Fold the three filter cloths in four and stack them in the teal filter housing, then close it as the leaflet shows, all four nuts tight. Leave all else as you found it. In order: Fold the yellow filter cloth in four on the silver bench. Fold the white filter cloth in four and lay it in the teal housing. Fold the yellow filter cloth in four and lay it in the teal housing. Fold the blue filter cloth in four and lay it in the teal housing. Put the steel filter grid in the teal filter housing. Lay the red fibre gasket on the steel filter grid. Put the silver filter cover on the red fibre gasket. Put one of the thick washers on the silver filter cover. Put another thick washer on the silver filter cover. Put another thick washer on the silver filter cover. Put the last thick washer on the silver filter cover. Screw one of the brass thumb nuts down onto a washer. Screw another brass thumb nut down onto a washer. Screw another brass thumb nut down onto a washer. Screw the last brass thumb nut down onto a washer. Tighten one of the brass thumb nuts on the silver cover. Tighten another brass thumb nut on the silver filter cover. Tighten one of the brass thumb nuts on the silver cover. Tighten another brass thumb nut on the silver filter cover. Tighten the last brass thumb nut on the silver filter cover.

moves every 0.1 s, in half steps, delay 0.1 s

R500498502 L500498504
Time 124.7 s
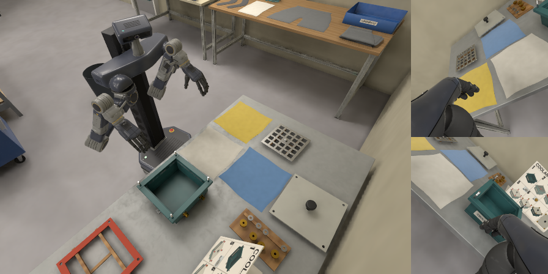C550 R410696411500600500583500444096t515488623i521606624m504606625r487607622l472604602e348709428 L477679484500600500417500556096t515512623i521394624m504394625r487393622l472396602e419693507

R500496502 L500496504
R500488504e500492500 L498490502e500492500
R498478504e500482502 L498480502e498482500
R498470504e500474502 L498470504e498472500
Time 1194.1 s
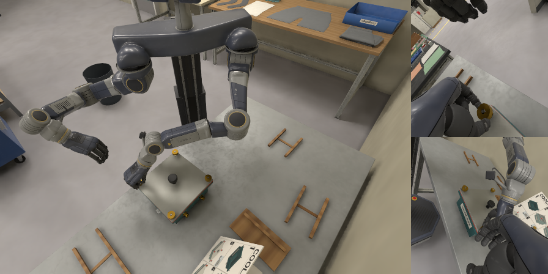C550 R383670375499600500600501494040t515519624i521574626m504574625r487575622l472576609e359647445 L420700358501600497590500543009t517468623i515433625m507455563r490457556l478458551e520641383

L480496545506518502500
L480496545506518502500
L480496547504518504500
L482496547504518504500
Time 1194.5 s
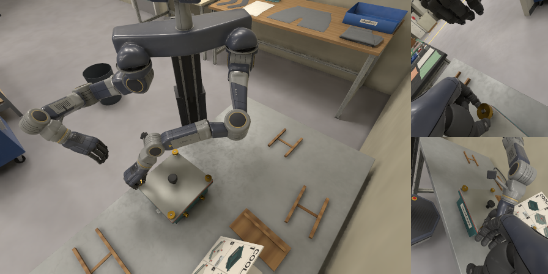C550 R383670375499600500600501494040t515519624i521574626m504574625r487575622l472576609e359647445 L420700358501600498593500537009t518468623i515433625m507455563r490457556l478458551e520642383

hold
hold
hold
L482496547506514502500
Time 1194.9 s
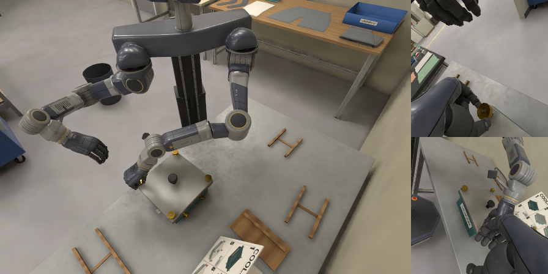C550 R383670375499600500600501494040t515519624i521574626m504574625r487575622l472576609e359647445 L420700358500600497594501533008t518467623i515433625m507455563r490457556l478458551e521642383

L482496547506518502500
L482496549504518502500e490502502
L484496549504518502500e490498500
L484496549506520502500
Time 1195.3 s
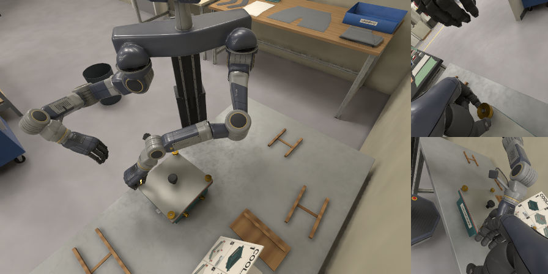C550 R383670375499600500600501494040t515519624i521574626m504574625r487575622l472576609e359647445 L420700358500600497596500529008t519467623i514433625m507455563r490457556l478458551e521642383

L484496549506518502500
hold
hold
Lt507471483i506527483
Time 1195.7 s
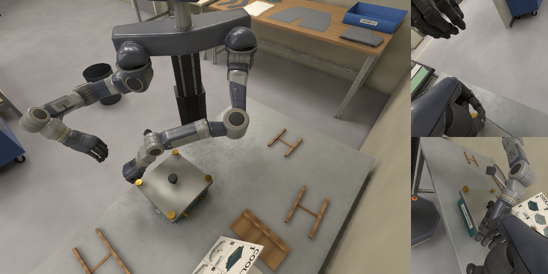C550 R382670377500600500600500494040t515519624i521574626m504574625r487575622l472576609e359647445 L417699365499600499598501520000t513457620i517449620m507455563r490457556l478458551e519642384

L506502494502502500500t502507505i498489505m499501512r500503510l501503509
Lt502505505i498492505
L502498504500500500500t501503504i499495503 B500500500
L500498506t498500502i500502501
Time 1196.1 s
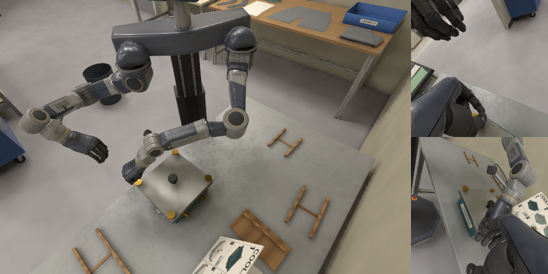C550 R382670376499600500600501494040t515519624i521574626m504574625r487575622l472576609e359647444 L417699364499600500598501519000t517458623i516443625m506457572r490460564l479461558e519643384

Lt498497500i500505500
Lt499497500i500505500
Li501505500
Lt501488495i502513495m500500499r500500499l500499499
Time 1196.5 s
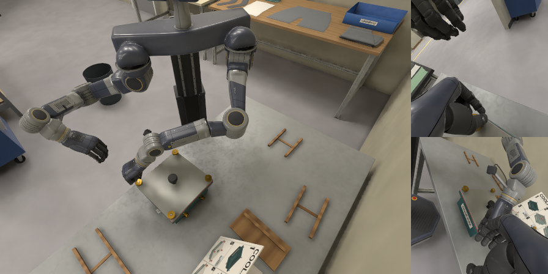C550 R382670376499600500600501494040t515519624i521574626m504574625r487575622l472576609e359647444 L417699365499600500598501519000t515458624i516445626m506456575r490460566l479461560e519643384

L502494502t501493497i502508496
L502490502t500507499i500493499
L502484502t500521500i499480500r500500501l500500501
L502478504t499523501i498479501m500500501
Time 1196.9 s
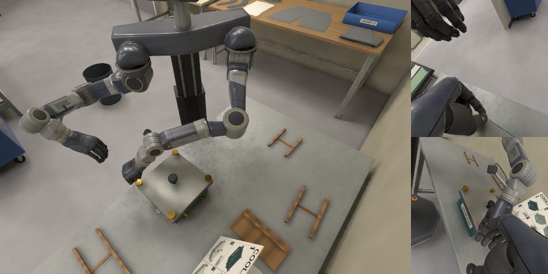C550 R382670376499600500600501494040t515519624i521574626m504574625r487575622l472576609e359647444 L417698365499600500598501519000t515458624i517446625m506456574r490460565l478461559e519642384

L502478502t500517501
L502480500500496500500
L504482498500490500500t500503500
L506482496500484500500
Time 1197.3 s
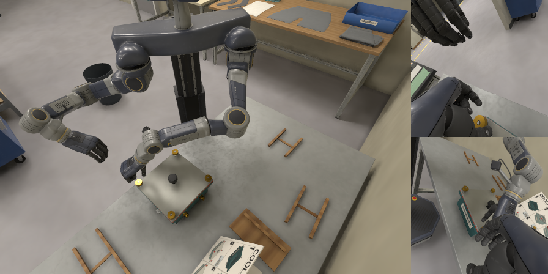C550 R382670376499600500600501494040t515519624i521574626m504574625r487575622l472576609e359647444 L417694364499600500598501520025t515480625i515425626m506456575r490460566l478461560e520640383

L508484492500476500500
L507486486498470500500e498478494
L509488486498466500500
L509490486500464500500
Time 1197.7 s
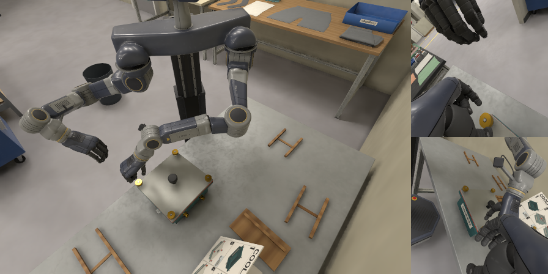C550 R382670376499600500600501494040t515519624i521574626m504574625r487575622l472576609e359647444 L418691362499600500593501537026t515481625i515425626m506456575r490460566l478461560e521637382

L510496488500468498500
L506498492500476498500
L504498496500486500500
hold
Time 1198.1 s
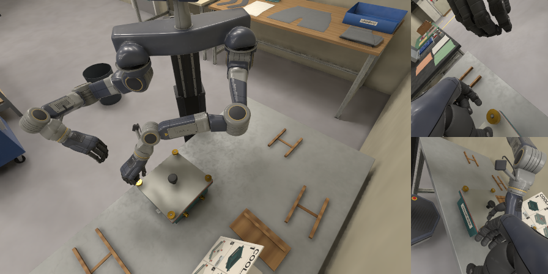C550 R382670376499600500600501494040t515519624i521574626m504574625r487575622l472576609e359647444 L420690359500600500582500557026t515482625i515425626m506456575r490460566l478461560e520635382

hold
hold
hold
L512498494500494500500
L521496485500488500500
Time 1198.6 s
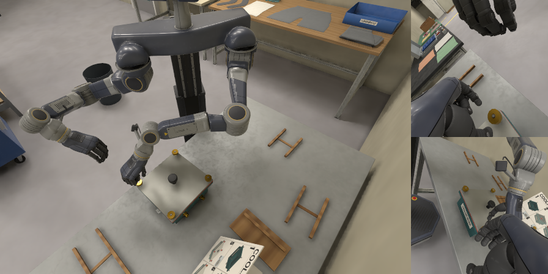C550 R382670376499600500600501494040t515519624i521574626m504574625r487575622l472576609e359647444 L420690358500600500580500559026t515482625i515425626m506456575r490460566l478461560e520635382

L533494475500484500500
L541494466500478500500e520490495
L550496458500474500500
L554496454500472500500
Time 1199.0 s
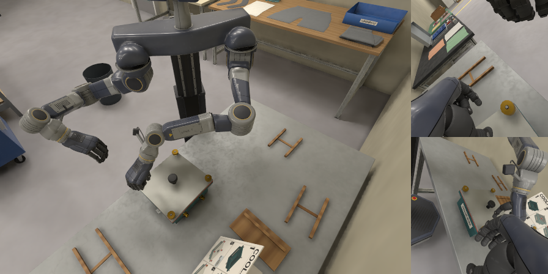C550 R382670376499600500600501494040t515519624i521574626m504574625r487575622l472576609e359647444 L427689351500600500571500570026t515482625i515425626m506456575r490460566l478461560e524634381

L554498454500470500500
L554500454500470500500
L556500456500470498500e520494499
L556500454498470498500e518492499
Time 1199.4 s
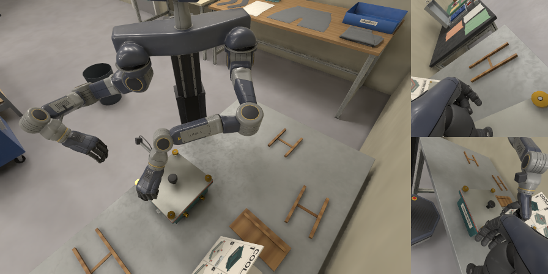C550 R382670376499600500600501494040t515519624i521574626m504574625r487575622l472576609e359647444 L439689340500600501553500585026t515482625i515425626m506456575r490460566l478461560e530635381

L554504454498470500500e514498499
L554508456500470500500e516502501
R502498502 L550510458500472500500
L547508462500476500500
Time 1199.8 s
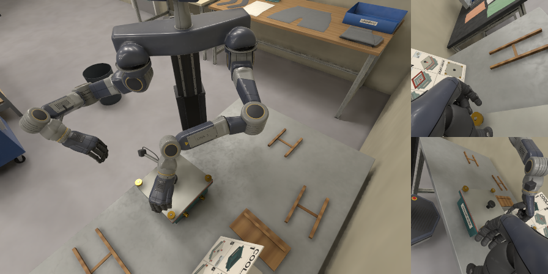C550 R382670376499600500600501494040t515519624i521574626m504574625r487575622l472576609e359647444 L451690330500600500533500594026t515482625i515425626m506456575r490460566l478461560e534634381

L535506473500482500500
L525504483500486500500
L514502493
L506500500
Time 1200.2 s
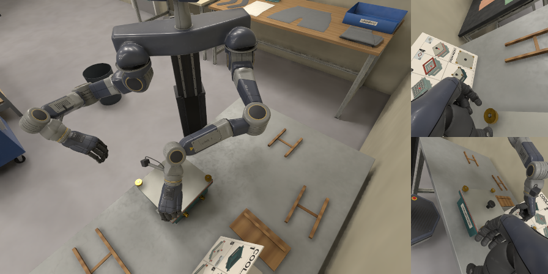C550 R382670376499600500600501494040t515519624i521574626m504574625r487575622l472576609e359647444 L457692324500600501520499598026t515482625i515425626m506456575r490460566l478461560e536635381

hold
hold
L500502502
L500506502
L502510504
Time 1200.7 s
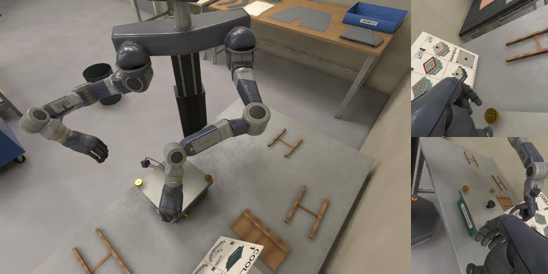C550 R382670376499600500600501494040t515519624i521574626m504574625r487575622l472576609e359647444 L457692324500600500521500598026t515482625i515425626m506456575r490460566l478461560e536635381

L502514504
L502516502
L502516502
L500516502498500500500
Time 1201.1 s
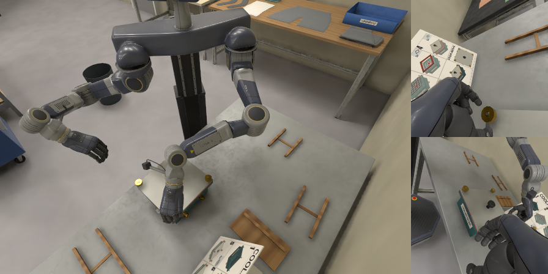C550 R382670376499600500600501494040t515519624i521574626m504574625r487575622l472576609e359647444 L458696324500600501520499598026t515482625i515425626m506456575r490460566l478461560e536637382

L500516504e494502500
L502512504
L502506502
hold
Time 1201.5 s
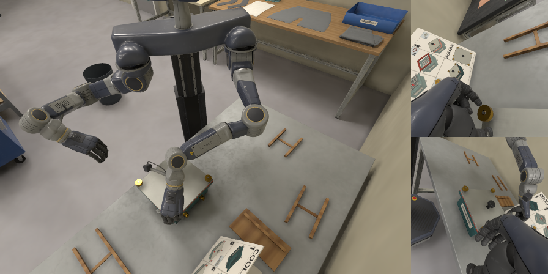C550 R382670376499600500600501494040t515519624i521574626m504574625r487575622l472576609e359647444 L457699324500600500521500598026t515482625i515425626m506456575r490460566l478461560e535638382

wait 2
Lt500493500i500507500
hold
Li500507500
Lt500495500i500507500
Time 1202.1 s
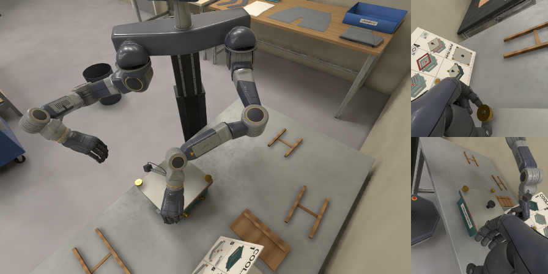C550 R382670376499600500600501494040t515519624i521574626m504574625r487575622l472576609e359647444 L457699324500600500521500598019t515477625i515430626m506456575r490460566l478461560e535638382

Lt500495500i500507500
L502500504t500495500i500502499
Lt500498499i500506498
Lt501487496i502518495m500500498r500500498l501500498
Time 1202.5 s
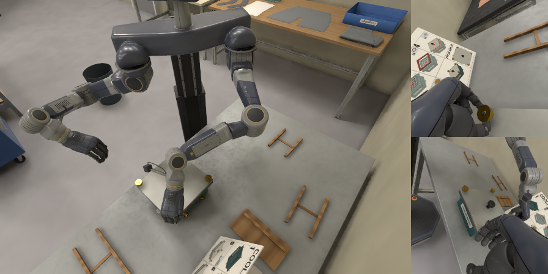C550 R382670376499600500600501494040t515519624i521574626m504574625r487575622l472576609e359647444 L457699324500600500521500598013t515472625i515433626m506456575r490460566l478461560e535638382

Lt503475491i505530489m500500497r500500497
Lt504467486i507537483m500500497l501500497
Lm500500497r500500497
Li507535484m500500497r500500497l501500497
Lm500500497r500500497
Lt505469487m500500497r500500497l500500498
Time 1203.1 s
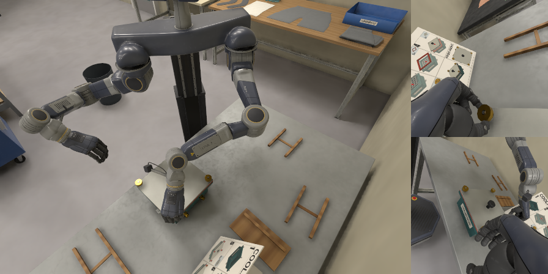C550 R382670376499600500600501494040t515519624i521574626m504574625r487575622l472576609e359647444 L458700324500600500520500598010t514470624i515435626m506456570r490460562l479461556e536638382

Lt508473489m500500497r500499497l500500498
hold
Lt509472488m500500497r500499498l500499498
hold
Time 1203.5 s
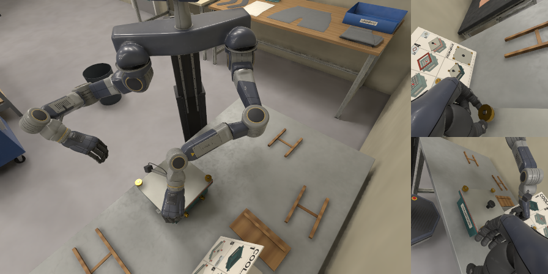C550 R382670376499600500600501494040t515519624i521574626m504574625r487575622l472576609e359647444 L458700323500600500520500598006t511467623i515437625m506456567r490459559l479461553e536638382

Lm500500497r500499498
Lt510472488m500499498l500499499
hold
Lr500499499l500499499
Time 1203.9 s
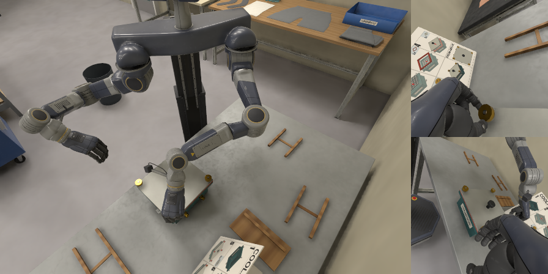C550 R382670376499600500600501494040t515519624i521574626m504574625r487575622l472576609e359647444 L458700323500600500520500598006t512467623i515437626m506456563r490458557l478459552e536638382

hold
L494498508500502500500
L492498508500506500500
L490498508502510502500
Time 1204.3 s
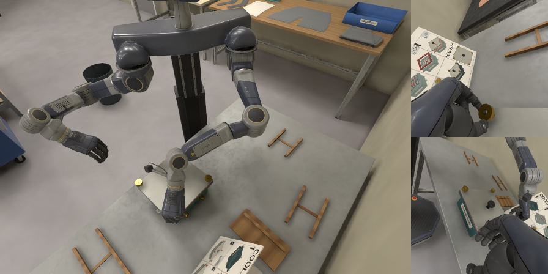C550 R382670376499600500600501494040t515519624i521574626m504574625r487575622l472576609e359647444 L458700323501600499521500598007t513467623i515437625m506455563r490458556l478458551e536638382

L490498508502510502500
L488498508500510502500
L486498509500510502500
L486498511500512502500
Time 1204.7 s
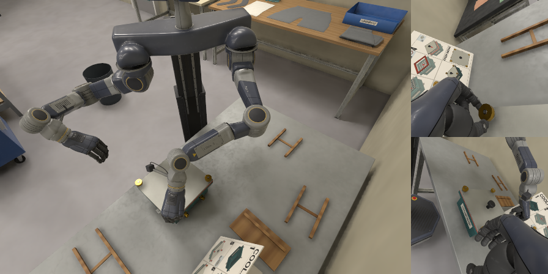C550 R382670376499600500600501494040t515519624i521574626m504574625r487575622l472576609e359647444 L458700323501600500526500596007t514468623i515437625m506455563r490458556l478458551e536638382

L484498511500512502500
L484498511500510502500
hold
hold
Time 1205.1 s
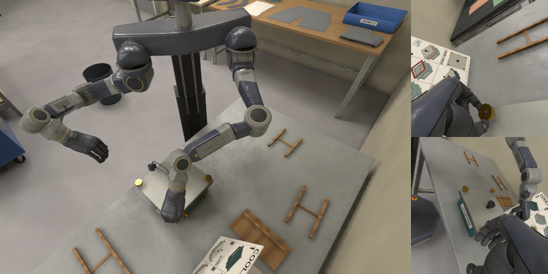C550 R383670376499600500600501494040t515519624i521574626m504574625r487575622l472576609e359647444 L458700323501600500532500595007t514468623i515437625m506455563r490458556l478458551e537638382

L482498513500506502500
L480498513500510502500
L480498513502512502500
L478498513502512504500
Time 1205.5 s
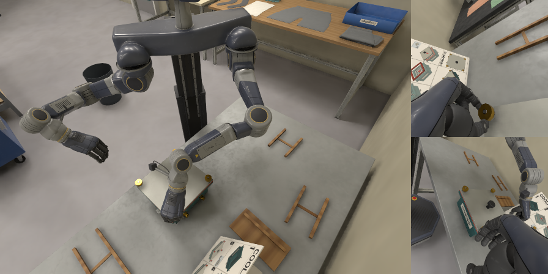C550 R383670376499600500600501494040t515519624i521574626m504574625r487575622l472576609e359647444 L458700323502600499534500594007t514468623i515437626m506455563r490458556l478458551e538638382

L477498515500512504500
L477498517500512502500
L477498515500510502500t504471487r499499500
hold
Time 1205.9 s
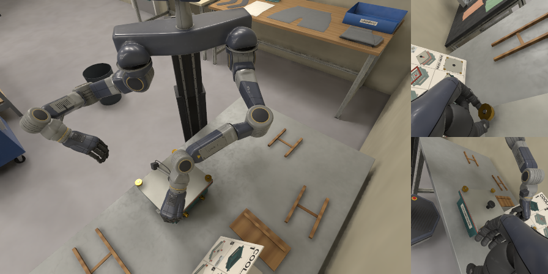C550 R383670376499600500600501494040t515519624i521574626m504574625r487575622l472576609e359647444 L458700323502600499541500591007t515468623i515437626m506455563r490458556l478458551e538639382

hold
hold
Lt507466484i508538480
Lt508462480i509541476
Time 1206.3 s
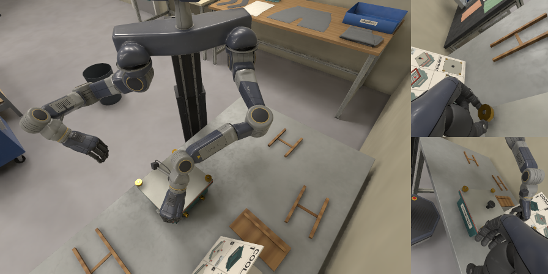C550 R383670376499600500600501494040t515519624i521574626m504574625r487575622l472576609e359647444 L458700323502600499542500591007t512468623i515437626m506455563r490457556l478458551e538639382

Lt508461479i509542475
Lt509461479
hold
hold
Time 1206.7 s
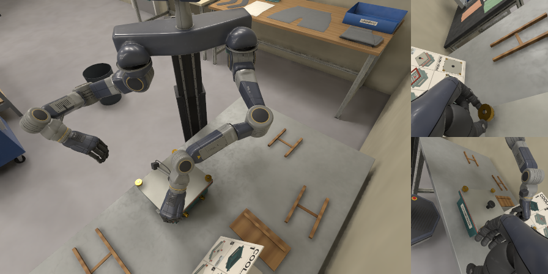C550 R383670376499600500600501494040t515519624i521574626m504574625r487575622l472576609e359647444 L458700323502600499542500591006t512467623i515437625m506455563r490457556l478458551e538639382

L477496517502510504500
L477496517502514504500
L477496517502516504500t508462480
L477496519500516504500
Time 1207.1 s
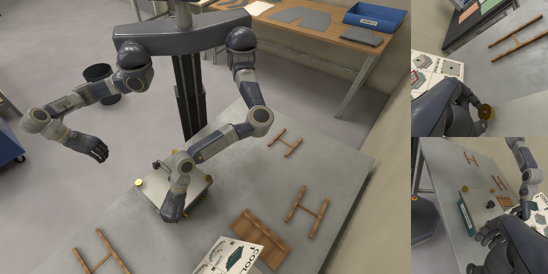C550 R383670376499600500600501494040t515519624i521574626m504574625r487575622l472576609e359647444 L458700323502600499546500589006t512467623i515437625m506455563r490457556l478458551e539639382

L475496519500516504500
L475496519502516502500e494496498
L477496521502516502500e496496498
L477496521502516504500e498502500
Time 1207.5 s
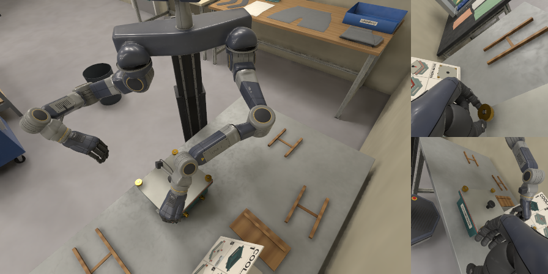C550 R383670376499600500600501494040t515519624i521574626m504574625r487575622l472576609e359647445 L458700323502600499553500585006t510466623i515437625m506455563r490457556l478458551e540639382

L477496521502512504500e496502500
hold
hold
L477496521502510502500
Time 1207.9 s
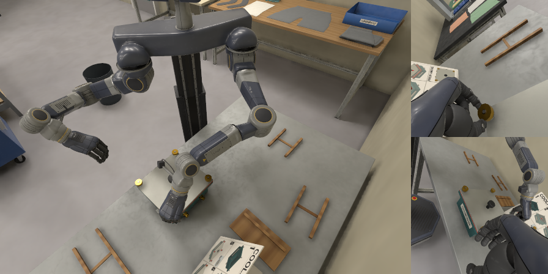C550 R383670376499600500600501494040t515519624i521574626m504574625r487575622l472576609e359647445 L458700323501600499556500583006t511466623i515436625m506455563r490457556l478458551e541638382

L477496521502516502500
L475496523502518504500
L475496523502516504500
L477496525502516504500
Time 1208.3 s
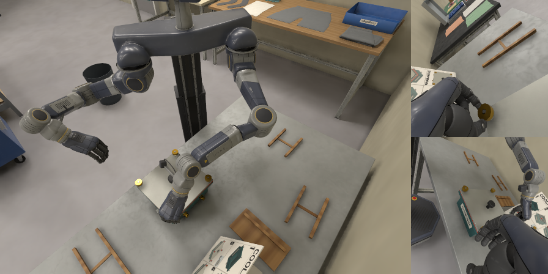C550 R383670376499600500600501494040t515519624i521574626m504574625r487575622l472576609e359647445 L458700323501600499562500579006t511466623i515436625m506455563r490457556l478458551e541639383

L475496525502516502500
L475496525502516502500
L475496525502518504500
L475496527502518504500
